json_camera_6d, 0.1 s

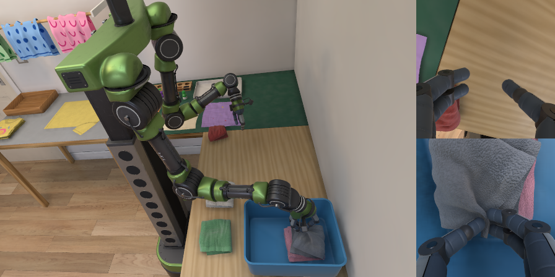R 362 331 1043, 27 72 64, -96 16 23, 2, tips 0 -9 143, 12 10 146, -12 10 145. L 172 -75 1476, 19 77 61, 23 57 -79, 42, tips 0 30 145, 12 -29 147, -12 -29 147. Base. Camera 1062, -17 -73 -66
{"right": {"position": [0.362, 0.331, 1.043], "rotation": [-0.062, 0.676, -0.734, -0.960, 0.160, 0.229], "gripper": 0.002, "thumb": [0.000, -0.009, 0.143], "index": [0.012, 0.010, 0.146], "middle": [-0.012, 0.010, 0.145]}, "left": {"position": [0.172, -0.075, 1.476], "rotation": [0.956, -0.286, 0.071, 0.228, 0.566, -0.792], "gripper": 0.042, "thumb": [0.000, 0.030, 0.145], "index": [0.012, -0.029, 0.147], "middle": [-0.012, -0.029, 0.147]}, "base": [0.000, 0.000, 0.000]}

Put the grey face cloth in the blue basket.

{"right": {"position": [0.356, 0.332, 1.045], "rotation": [-0.066, 0.677, -0.733, -0.962, 0.153, 0.228], "gripper": 0.000, "thumb": [0.000, -0.006, 0.142], "index": [0.012, 0.006, 0.144], "middle": [-0.012, 0.007, 0.144]}, "left": {"position": [0.172, -0.075, 1.475], "rotation": [0.956, -0.286, 0.071, 0.228, 0.565, -0.793], "gripper": 0.042, "thumb": [0.000, 0.031, 0.145], "index": [0.012, -0.029, 0.147], "middle": [-0.012, -0.029, 0.147]}, "base": [0.000, 0.000, 0.000]}
